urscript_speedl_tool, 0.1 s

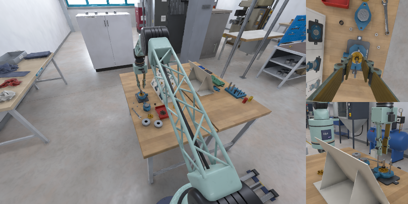R -119 692 1021, 0 100 0, -94 0 -34, 32. Camera 858, 0 67 75, 100 0 0

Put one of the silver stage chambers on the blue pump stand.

speedl(in_tool([0.226, -0.018, -0.024, 0.00, 0.00, 0.00]), a=5)
rq_move(209)
